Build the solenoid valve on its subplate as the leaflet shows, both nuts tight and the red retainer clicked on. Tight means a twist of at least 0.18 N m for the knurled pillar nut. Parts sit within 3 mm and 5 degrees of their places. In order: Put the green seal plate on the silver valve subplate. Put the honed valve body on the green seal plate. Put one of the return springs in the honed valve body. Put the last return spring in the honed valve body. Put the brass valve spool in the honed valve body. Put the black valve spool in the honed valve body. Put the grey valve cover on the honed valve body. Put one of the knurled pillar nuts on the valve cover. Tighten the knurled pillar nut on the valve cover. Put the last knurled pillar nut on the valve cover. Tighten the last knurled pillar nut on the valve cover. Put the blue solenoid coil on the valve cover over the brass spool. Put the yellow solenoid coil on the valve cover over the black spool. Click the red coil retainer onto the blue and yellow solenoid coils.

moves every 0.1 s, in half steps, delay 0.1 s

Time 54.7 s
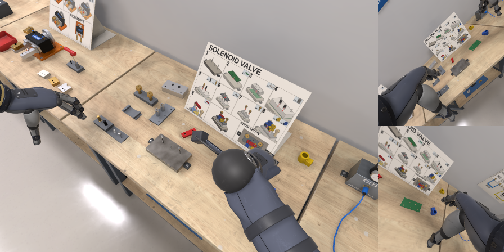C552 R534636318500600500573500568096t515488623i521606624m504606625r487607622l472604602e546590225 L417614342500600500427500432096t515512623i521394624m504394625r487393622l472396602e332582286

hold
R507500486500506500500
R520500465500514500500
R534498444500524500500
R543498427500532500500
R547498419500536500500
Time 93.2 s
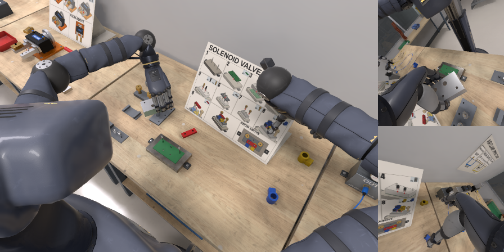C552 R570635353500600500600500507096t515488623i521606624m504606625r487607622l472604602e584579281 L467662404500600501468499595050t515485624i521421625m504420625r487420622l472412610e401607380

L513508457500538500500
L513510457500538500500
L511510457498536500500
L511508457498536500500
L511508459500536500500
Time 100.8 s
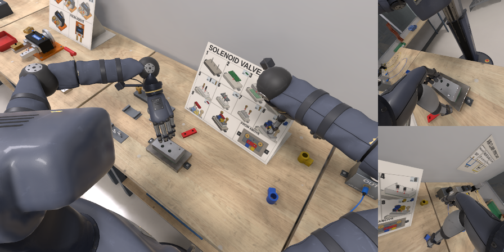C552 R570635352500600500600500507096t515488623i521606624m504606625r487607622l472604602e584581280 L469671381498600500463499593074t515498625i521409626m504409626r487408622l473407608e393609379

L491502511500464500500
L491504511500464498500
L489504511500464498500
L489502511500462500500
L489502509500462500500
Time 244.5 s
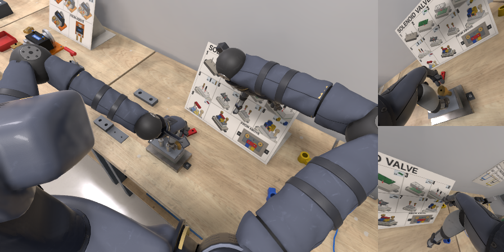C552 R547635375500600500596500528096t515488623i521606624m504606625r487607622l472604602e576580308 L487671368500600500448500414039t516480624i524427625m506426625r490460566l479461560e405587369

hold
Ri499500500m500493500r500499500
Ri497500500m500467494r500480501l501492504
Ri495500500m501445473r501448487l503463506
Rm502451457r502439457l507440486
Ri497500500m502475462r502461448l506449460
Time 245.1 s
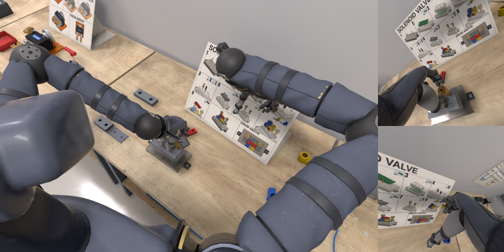C552 R547635375500600500596500528078t515488623i517605624m505558607r488564615l473576609e576580308 L487671368500600500448500414039t516480624i524427625m506426625r490460566l479461560e405587369

Rm501493480r502488463l506477456
Rm500498493r501499489l501496476
Rm500500495r500500498l500500492
R500502498500502500500t500504501i500492501r500501497l500501495 L500496500
R503506492500510500500t500512501i500484501 L498476502
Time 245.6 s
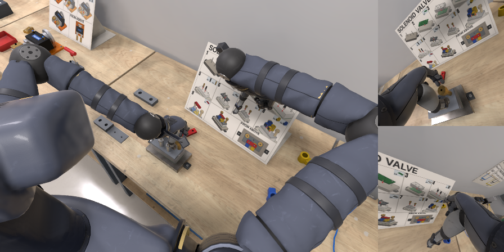C552 R547635375500600500596500528071t515488623i515605624m506543575r490540569l479538563e576580308 L487671368500600500448500414039t516480624i524427625m506426625r490460566l479461560e404587369

R505514484500518500500t500513501i500486501r500500498e498494502 L490454505e480462493
R508520476500526500500t500512500i500494500e494484502 L460450521500504500500e445458488
R510524471500534500500t500505501i500494501e492482501 L431456538500508500500e407466484
R508526470500536500500t500517500i501481499m500500497r500500498l500500498e492486503 L417460547500508500500e391474479
R508526470500536500500t500507500i500494500m500500499r500500499l500500499e496498504 L414462550498508500500e394478471
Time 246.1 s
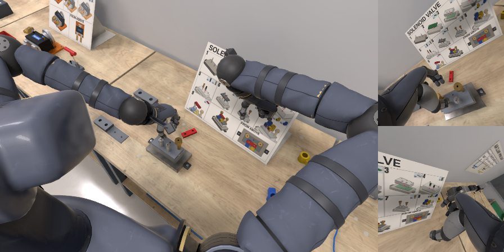C552 R549640369500600501600500505045t515504625i515586626m506544574r490540566l479539559e575577308 L477660374500600501445501416039t516480624i524427625m506426625r490460566l479461560e393580367

R512528471500536500500t500498499i500507499m500500501r500500501l500500501e500508504 L416462551498508500500
R514530469498538500500e498502504 L419462549500508500500
R514528469498538500500i500506500r500500501e496494504 L421460547500508502500
R510526469500536500500 L419462547500508502500
R510526471500536500500 L417462549500508500500
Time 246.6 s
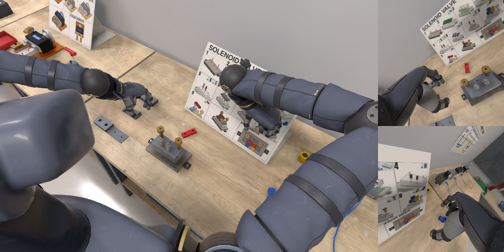C552 R553648361500600501595500470045t515506624i515588625m506544574r490540566l478539560e575577309 L454649388500600500439500421039t516480624i524427625m506426625r490460566l479461560e365575356

R512528469498536500500 L417462549500508500500
R512528469498536500500 L419462549500508500500
R512528471500536500500 L423464545500508500500e446532464
R512528471500536500500 L433468540500508502500
R510528469500536500500 L444476532500506502500
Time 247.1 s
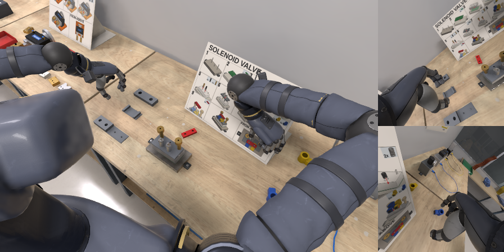C552 R556656353500600500579500439045t515506624i515588625m506544574r490540566l478539560e577582308 L431639400501600500434500425039t516480624i524427625m506426625r490460566l479461560e346580344

R512528469500536500500 L460482523500504500500
R514528469500536500500e511512487 L475486516500504500500
R512528469500536500500 L487492509
R510526471500536502500
R512528471500536502500
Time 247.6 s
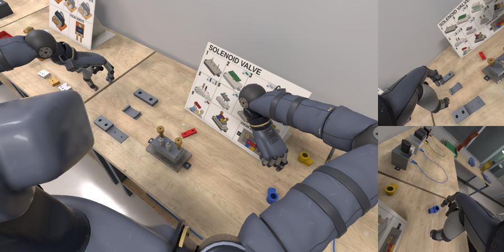C552 R559664344501600500554500416045t515506624i515588625m506544574r490540566l478539560e581586304 L423635405500600500431500428039t516480624i524427625m506426625r490460566l479461560e342583340

R512528469500536500500
R512528469500536500500
R512528469500536500500
R512526469500536500500
R510526469500536500500
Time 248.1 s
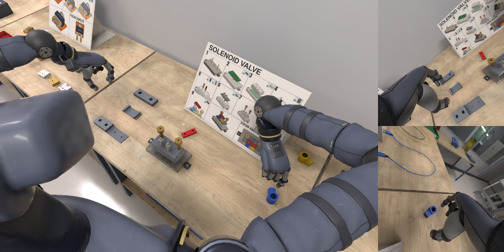C552 R562671336501600500522500402045t515506624i515588625m506544574r490540566l478539560e585591298 L423635405500600500431500428039t516480624i524427625m506426625r490460566l479461560e342583340

R510528471500536500500
R512528471500536502500
R510530475500530502500
R507532480500524500500
R505532488500514500500
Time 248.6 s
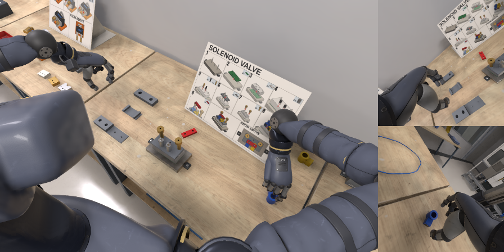C552 R565679328500600500490500400045t515506624i515588625m506544574r490540566l478539560e589596290 L423635405500600500431500428039t516480624i524427625m506426625r490460566l479461560e342583340

R500528494500506500500
R500516498
hold
L500500498
hold
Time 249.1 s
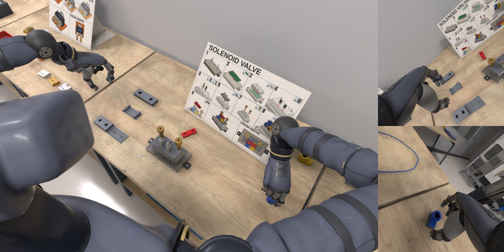C552 R565684327500600500485500401045t515506624i515588625m506544574r490540566l478539560e590599289 L423635405500600500431500428039t516480624i524427625m506426625r490460566l479461560e342583340

hold
hold
R500520500
R500540500500502500500
R498540500e499530508
R500530500500502500500e500524502
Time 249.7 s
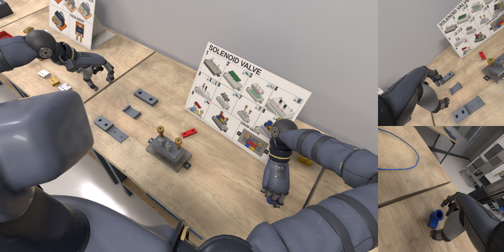C552 R565689327500600500485500401045t515506624i515588625m506544574r490540566l478539560e589601291 L423635405500600500431500428039t516480624i524427625m506426625r490460566l479461560e342583340

R500516498e500512500
hold
hold
hold
Rt500506500i500496500
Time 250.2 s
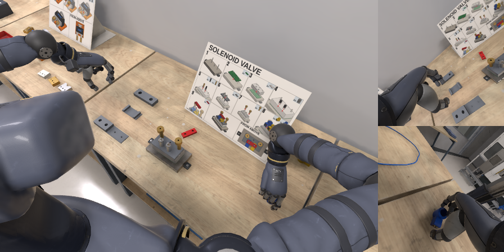C552 R565693327500600500484500401045t515506624i515588625m506544574r490540566l478539560e589604291 L423635405500600500431500428039t516480624i524427625m506426625r490460566l479461560e342583340

Ri500495500
Rt500506500i500495500 L500500500
Rt500505500i500495500
Ri500495500
Rt500503500i500495500
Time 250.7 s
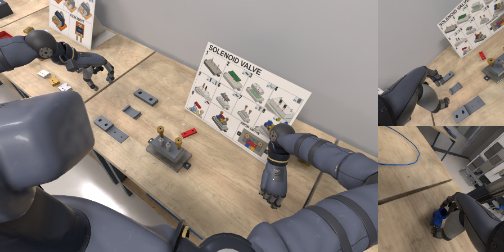C552 R565693327500600500484500401035t515513624i515582625m506544574r490540566l478539560e589604291 L423635405500600500431500428039t516480624i524427625m506426625r490460566l479461560e342583340

Rt500503500i500495500
Rt500504500i500495500
Rt500502500i500497500
Rt501509499i501491499m500500498r500500498l501500498
Rt501516498i501485497m500500497r500500497
Rt501517498i501483497m500500497r500500497l501500497
Rt501518497i502482496m500500497r500500497
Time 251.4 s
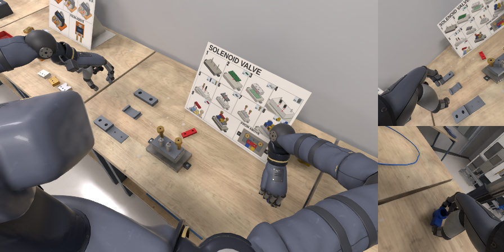C552 R565693327500600500484500401029t515516624i515576625m506544573r490540564l479539558e589604291 L423635405500600500431500428039t516480624i524427625m506426625r490460566l479461560e342583340

Rt501518497m500500497r500500497l501500497
Rm500500497r500500497
Rm500500497r500500497l500500498
Rm500500497r500500497l500500498
R500498500
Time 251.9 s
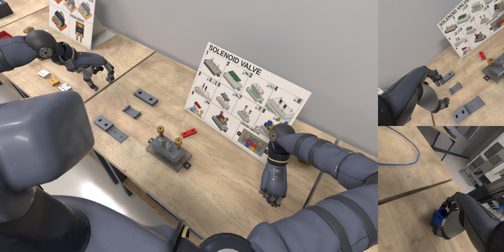C552 R565693327500600500484500401028t515516624i515575625m506544567r491540560l479539554e589604291 L423635405500600500431500428039t516480624i524427625m506426625r490460566l479461560e342583340

R496482502500496500500m500500497r500501498l500501498
R488468505500490500500
R475468510500480500500
R463474518500470500500m500501498r499501499l500501499
R455478521500464500500
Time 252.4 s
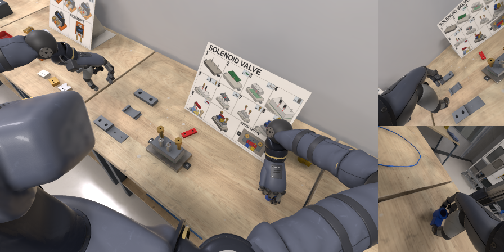C552 R562687328500600500492500400028t515516624i515575625m506544564r491540557l479540552e589602292 L423635405500600500431500428039t516480624i524427625m506426625r490460566l479461560e342583340

R452478523500464500500
R455476521500464500500r500502499l500501499
R456476521500464500500
R455478519500462500500
R455478521500462500500
